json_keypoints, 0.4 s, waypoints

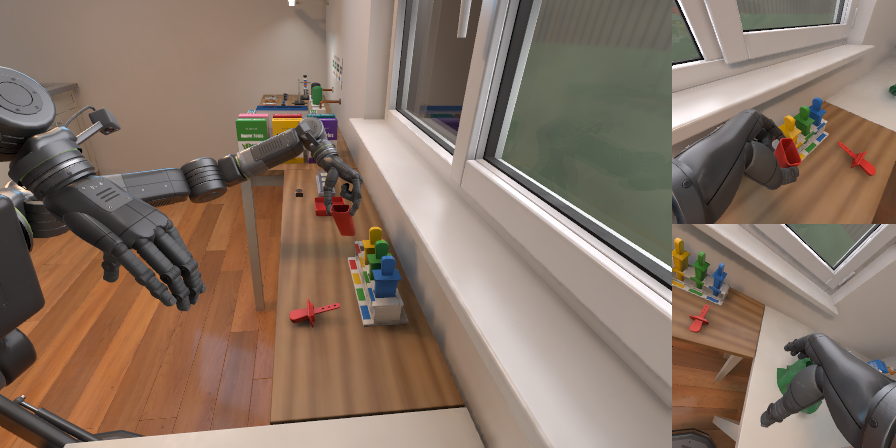R 434 47 262, 0 0 -100, 100 0 0, 96, tips 15 -12 123, 21 106 124, 4 106 125, -13 107 122, -28 104 102. L 587 493 160, 4 -59 -81, -99 11 -13, 26, tips 15 -17 125, 15 -72 125, 6 -45 63, -10 -42 56, -22 -42 51. Camera 723 -244 539, -17 86 -49, 98 21 2
{"right": {"points": [434.4, 46.9, 382.0, 376.2, 46.8, 262.2, 492.2, 46.7, 261.9], "thumb": [14.9, -12.0, 123.1], "index": [21.1, 105.6, 124.2], "middle": [3.9, 106.3, 125.3], "ring": [-12.5, 106.7, 121.6], "little": [-28.1, 104.3, 102.2]}, "left": {"points": [581.6, 563.5, 257.3, 563.9, 495.7, 157.2, 609.6, 490.8, 163.1], "thumb": [14.7, -17.0, 124.6], "index": [15.2, -72.0, 125.2], "middle": [6.1, -44.5, 63.0], "ring": [-10.4, -42.2, 55.8], "little": [-22.1, -42.0, 50.6]}}

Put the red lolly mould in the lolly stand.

{"right": {"points": [434.6, 46.5, 381.9, 376.3, 46.7, 262.1, 492.3, 45.7, 261.8]}, "left": {"points": [597.5, 589.1, 233.6, 615.9, 494.9, 160.0, 646.0, 501.8, 165.3], "thumb": [16.1, -29.2, 122.3], "index": [16.2, -61.6, 122.8], "middle": [6.1, -44.6, 63.0], "ring": [-10.6, -42.5, 55.7], "little": [-21.7, -42.0, 50.4]}}
